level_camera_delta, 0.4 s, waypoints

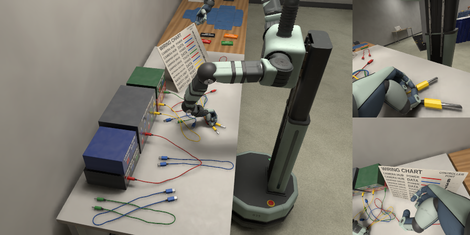R 136 710 1679, -8 53 -85, -56 68 48, 14, tips 14 21 90, 14 58 91, 6 36 62, -8 34 55. L 199 1063 1200, 49 81 -32, -54 0 -84, 0, tips 15 -29 90, 16 -44 91, 6 -37 57, -8 -34 51. Base. Camera 1867, -1 65 76, 100 1 0

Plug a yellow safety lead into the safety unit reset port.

R500500500500500500501t500500500i500501499m500500500r500500500 L499471501t501490495i502509494m500500498r500500497 B500500500
